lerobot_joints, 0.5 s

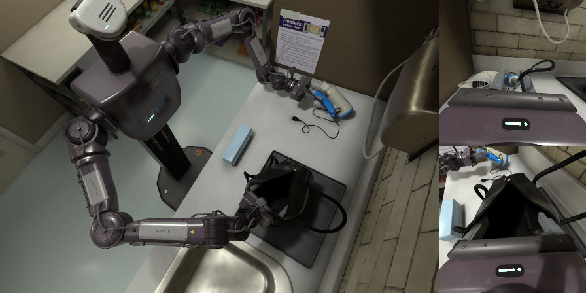R joints 77 34 -81 74 -44 26 -125, 624 6 1064, 13 83 -54, 99 -16 0, 110. L joints 59 75 -123 80 70 -10 -90, 560 514 1021, 99 3 11, 3 -100 0, 32. Torso joints 802. Base. Camera 690 -219 1907, -36 29 -89, 79 60 -12
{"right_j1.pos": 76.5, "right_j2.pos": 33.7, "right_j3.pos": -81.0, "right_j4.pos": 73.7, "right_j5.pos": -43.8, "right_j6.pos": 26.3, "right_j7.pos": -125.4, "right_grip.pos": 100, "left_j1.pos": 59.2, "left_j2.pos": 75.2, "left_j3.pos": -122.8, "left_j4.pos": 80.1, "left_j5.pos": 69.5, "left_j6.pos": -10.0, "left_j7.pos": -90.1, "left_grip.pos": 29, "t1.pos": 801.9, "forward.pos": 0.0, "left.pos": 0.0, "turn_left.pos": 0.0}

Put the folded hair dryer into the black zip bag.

{"right_j1.pos": 76.5, "right_j2.pos": 33.6, "right_j3.pos": -81.0, "right_j4.pos": 73.7, "right_j5.pos": -43.8, "right_j6.pos": 26.3, "right_j7.pos": -125.4, "right_grip.pos": 100, "left_j1.pos": 55.9, "left_j2.pos": 74.6, "left_j3.pos": -123.6, "left_j4.pos": 79.5, "left_j5.pos": 72.3, "left_j6.pos": -10.3, "left_j7.pos": -90.0, "left_grip.pos": 9, "t1.pos": 802.0, "forward.pos": -0.1, "left.pos": 0.1, "turn_left.pos": 0.0}
